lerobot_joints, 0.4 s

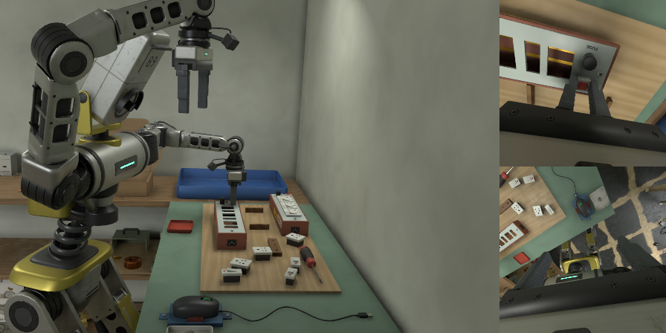R joints 162 20 -119 77 -27 109 -130, 323 -110 1292, 0 0 -100, 0 -100 0, 110. L joints 95 110 -99 102 -93 86 11, 250 566 882, 0 0 -100, -32 95 0, 21. Torso joints 366. Base. Camera 660 -1086 1390, -20 95 -22, 97 22 5
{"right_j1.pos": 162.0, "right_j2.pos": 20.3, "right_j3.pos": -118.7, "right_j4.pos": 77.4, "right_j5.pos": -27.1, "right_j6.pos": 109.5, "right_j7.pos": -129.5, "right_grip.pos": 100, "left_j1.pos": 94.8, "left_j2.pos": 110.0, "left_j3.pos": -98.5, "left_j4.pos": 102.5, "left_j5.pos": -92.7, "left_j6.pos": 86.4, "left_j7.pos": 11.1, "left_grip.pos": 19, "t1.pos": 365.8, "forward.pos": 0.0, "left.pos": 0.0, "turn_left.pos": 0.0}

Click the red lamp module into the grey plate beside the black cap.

{"right_j1.pos": 162.0, "right_j2.pos": 20.4, "right_j3.pos": -118.7, "right_j4.pos": 77.6, "right_j5.pos": -27.1, "right_j6.pos": 109.3, "right_j7.pos": -129.4, "right_grip.pos": 100, "left_j1.pos": 94.5, "left_j2.pos": 110.0, "left_j3.pos": -99.0, "left_j4.pos": 102.2, "left_j5.pos": -92.6, "left_j6.pos": 85.6, "left_j7.pos": 10.9, "left_grip.pos": 32, "t1.pos": 366.1, "forward.pos": -0.1, "left.pos": 0.0, "turn_left.pos": 0.0}
